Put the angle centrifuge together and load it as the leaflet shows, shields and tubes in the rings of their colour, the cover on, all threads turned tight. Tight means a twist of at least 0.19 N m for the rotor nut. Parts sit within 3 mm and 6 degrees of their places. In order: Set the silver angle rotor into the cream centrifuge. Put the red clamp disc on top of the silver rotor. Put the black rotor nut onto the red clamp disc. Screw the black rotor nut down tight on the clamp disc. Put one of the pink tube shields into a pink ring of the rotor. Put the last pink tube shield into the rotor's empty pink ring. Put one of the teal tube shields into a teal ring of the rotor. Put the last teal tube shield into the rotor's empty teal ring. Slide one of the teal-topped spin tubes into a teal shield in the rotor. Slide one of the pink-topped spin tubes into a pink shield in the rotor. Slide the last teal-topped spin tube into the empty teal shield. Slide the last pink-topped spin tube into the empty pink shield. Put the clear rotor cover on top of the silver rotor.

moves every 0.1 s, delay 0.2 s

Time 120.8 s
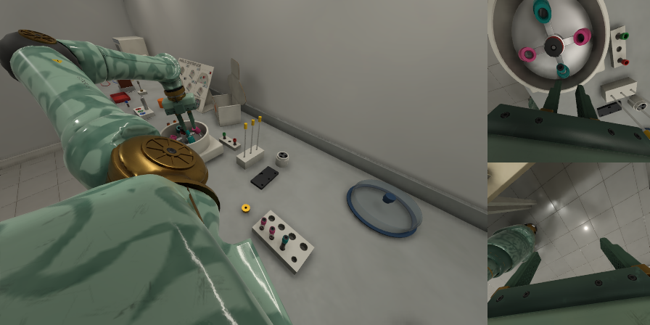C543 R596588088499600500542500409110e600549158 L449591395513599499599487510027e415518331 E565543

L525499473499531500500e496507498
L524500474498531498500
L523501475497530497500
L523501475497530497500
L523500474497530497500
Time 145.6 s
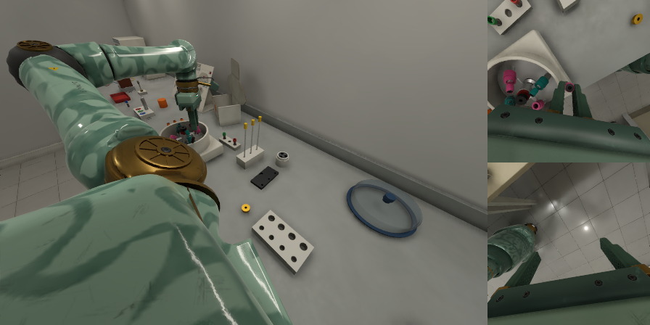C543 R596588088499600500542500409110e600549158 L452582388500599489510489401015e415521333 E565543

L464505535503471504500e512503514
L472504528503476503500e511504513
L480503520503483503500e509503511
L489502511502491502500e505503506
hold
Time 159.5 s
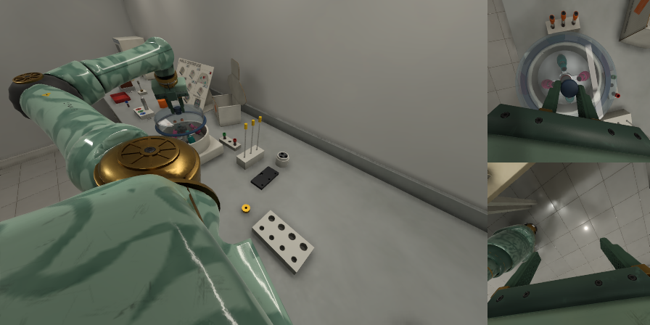C543 R596588088499600500542500409110e600549158 L434577410491595529595499531029e409532328 E565543

hold
hold
L501507500
L501516499
L501518499
L501516499
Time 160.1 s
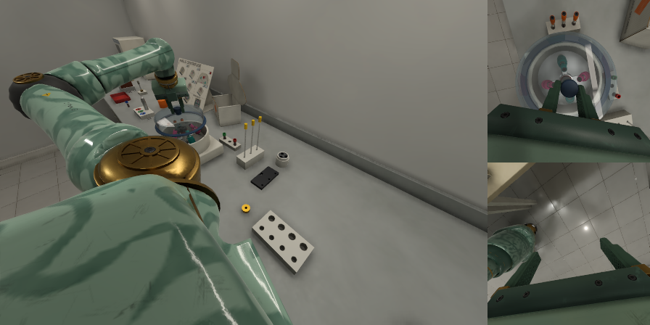C543 R596588088499600500542500409110e600549158 L435581410491595529595499530029e409533328 E565543

L500512499
L500510499
L500508499e499506499
L500505499
L500502499
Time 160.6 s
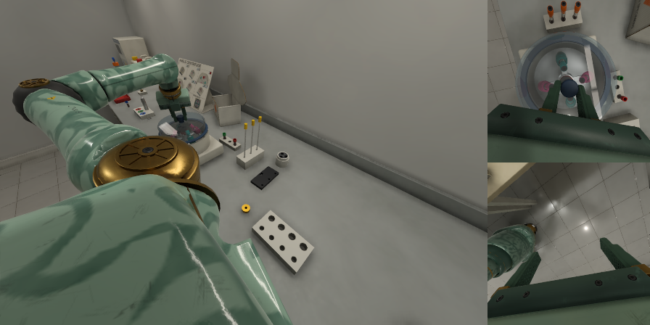C543 R596588088499600500542500409110e600549158 L435588410491595529595499530029e409536328 E565543

hold
hold
hold
L499500500500500500512
hold
hold
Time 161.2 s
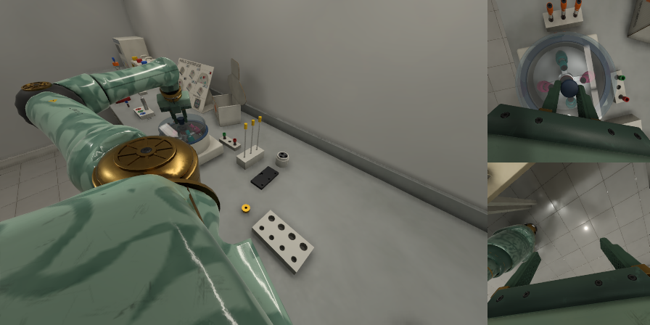C543 R596588088499600500542500409110e600549158 L435589410491595529595500530040e409536328 E565543

L500500500
L500493500
L500481500
L494471500
L484468501e499493497
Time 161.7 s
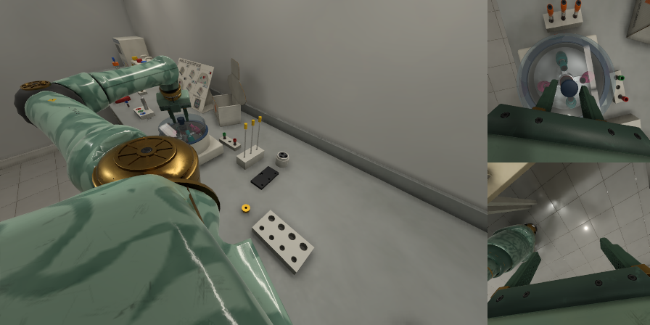C543 R596588088499600500542500409110e600549158 L435585410491595529595499530041e409535328 E565543

L472468503500500500524e498495496
L461469504e498495495
L456470504e499495497
L456470504e501495500
L461474503
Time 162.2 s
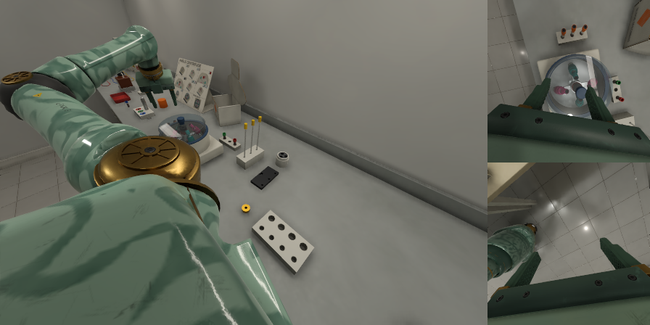C543 R596588088499600500542500409110e600549158 L416567412492595529595499530065e408531326 E565543

L469480502
L481487502
L492494501
hold
hold
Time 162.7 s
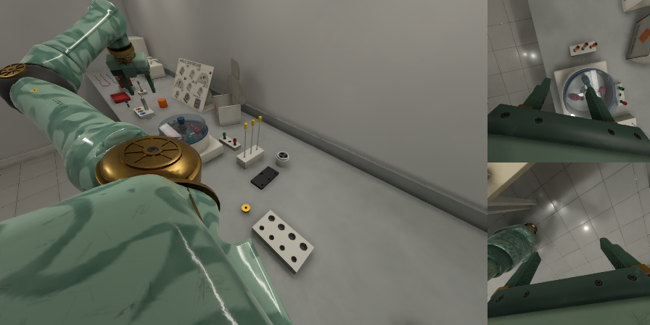C543 R596588088499600500542500409110e600549158 L405559413492595529595499530065e409529328 E565543

hold
hold
hold
hold
hold
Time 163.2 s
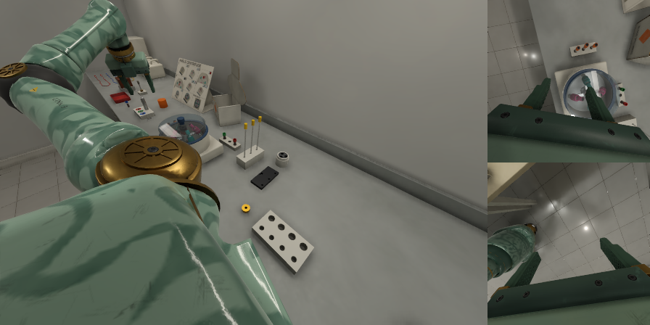C543 R596588088499600500542500409110e600549158 L405559413492595529595499530065e409529328 E565543

hold
hold
hold
hold
hold
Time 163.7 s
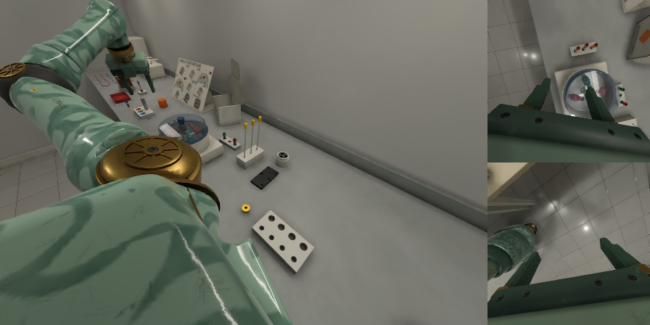C543 R596588088499600500542500409110e600549158 L405559413492595529595499530065e409529328 E565543

done
